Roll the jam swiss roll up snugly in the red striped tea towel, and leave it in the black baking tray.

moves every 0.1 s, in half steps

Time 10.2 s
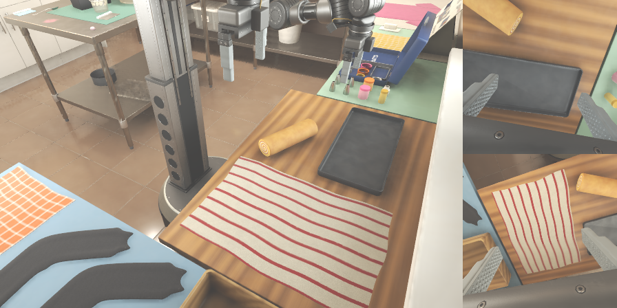C540 R503571403500600500558500581110e447483391 L591616478500600500558500581110e544583535

hold
B501500496
B503500487
B506500473
R497502497 L499500496 B508500459
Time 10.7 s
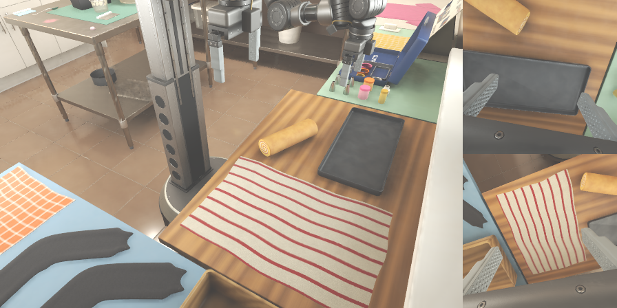C540 R499571401500600500562500579110e442483391 L590616472500600500561500579110e544583531

B511499448
L496500495 B513499439
R496500499 B515499432
B515499428
L500498500 B516499425
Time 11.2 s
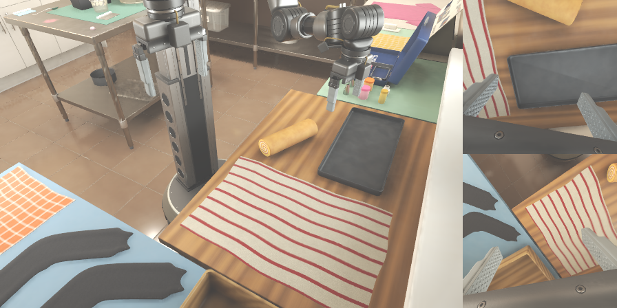C540 R466572388500600501580500560110e412483393 L572616433500600500580500560110e544583505

L498498501 B516499425
B516499426
B515499431
B513499440
B511499449
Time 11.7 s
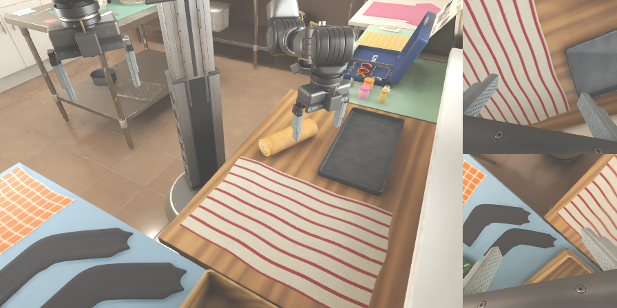C540 R432572384501600501593499538110e380483404 L545616401500600500592500538110e537583477

R503498503 B508499460
L506498504 B506500473
R504498501 B503500486
R506498500 L505500503
hold
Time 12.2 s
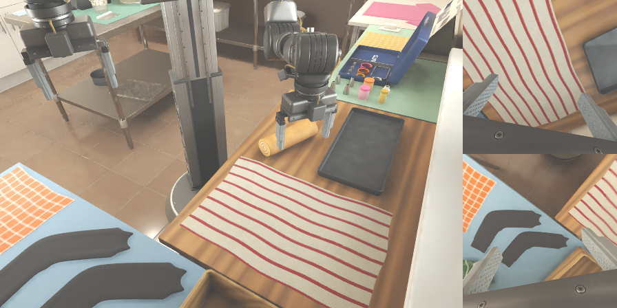C540 R423572385500600500595499531110e370483409 L538616394500600500595500532110e533583468

hold
hold
hold
hold
hold
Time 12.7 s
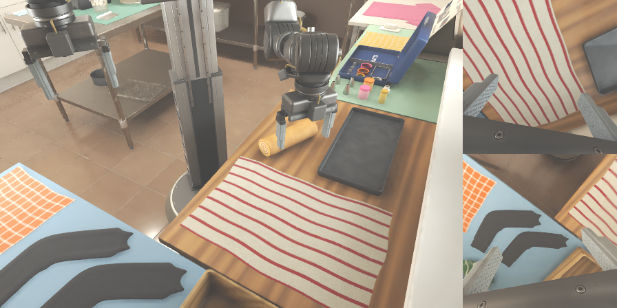C540 R423572385500600500595500531110e370483409 L538616394500600500595500532110e533583469

hold
hold
hold
L503496495497498497500
L506490487493498492500
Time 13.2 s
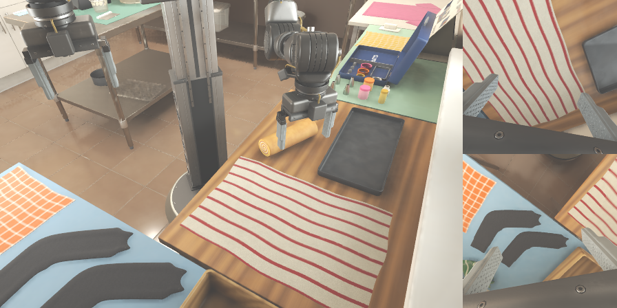C540 R423571385500600500595500531110e370483409 L538616394502600499595499532110e533583469

L510482478487496487500
L512476471482496483500
L514468464477494480500
L510464459472494478500
L505460456469496476500
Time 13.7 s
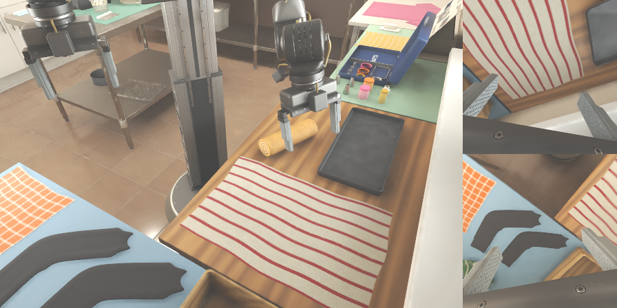C540 R423571385500600500595500531110e370483409 L541608385520596479592489538110e540582468

L498460454465498478500
L488460456462500479500
L477462461458504482500
L461460464457514485500
L443454466456524487500e554476493
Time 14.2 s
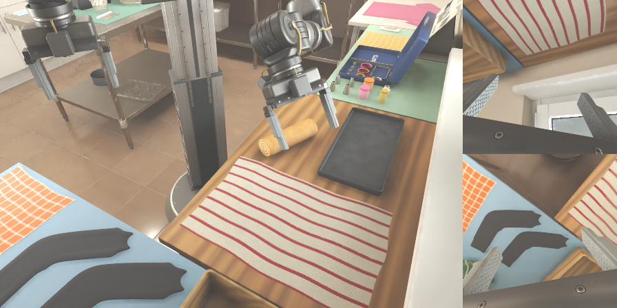C540 R423571385500600500595500531110e370483409 L536598374533579449591487539110e553579467

L424454472457536491500e559464487
L397444481460554492500e565450479
L369434499463574491500e567430472
L359442531475588487500e567414468
L371478574491592484500e566404470
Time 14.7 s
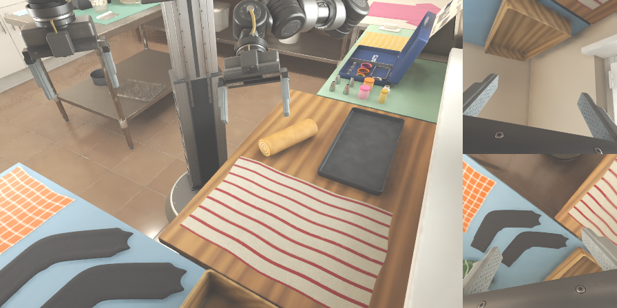C540 R423572385500600500595500531110e370483409 L504583375495553415597482483110e570563461

L408524612510586480500e564404477
L455558639525576475500e558400483
L508578653539564471500e556402492
L553586662548552467500e556404498
L588582661552538466500e547408503
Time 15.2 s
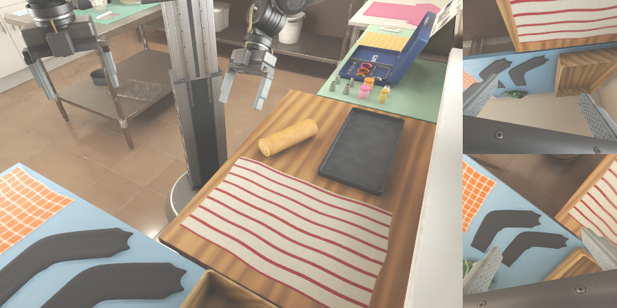C540 R423572385500600500595500531110e370483409 L502601413467579448564478426110e585538458

L614568656553526464500e544412507
L625548644550516465500e535422512
L626530634548510466500e529430512
L616516616542504467500e520442508
L598504594533502472500e518454509
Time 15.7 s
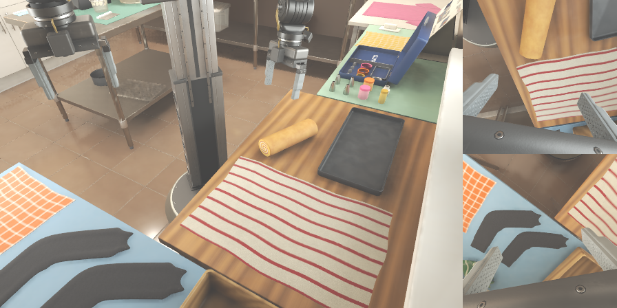C540 R423571385500600500595500531110e370483409 L533611449490599488552495415110e595519461

L579498575527500479500e513460508
L555496552518498486500
L530496526511500490500
L511496509
L502498499
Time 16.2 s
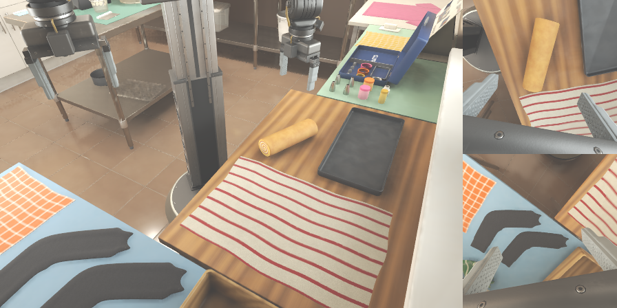C540 R423571385500600500595500531110e370483409 L544610459500600500553500415110e598514463

hold
hold
hold
R500508500 L500508500
R500520500e500520500 L500520500e499520498
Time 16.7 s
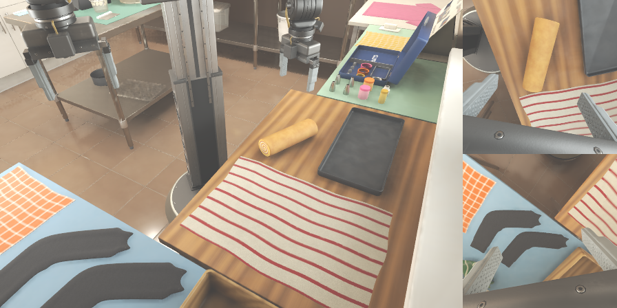C540 R423573385500600500595500531110e370484409 L544611459500600500552500415110e597514463

R500536500e500536500 L500534500e499534498
R500546500e500546500 L499546498e500546500
R500554500e499550498 L499554498e500552500
R500550500e499548498 L500550500e500550500
R500542500e500542500 L500542500e500542500
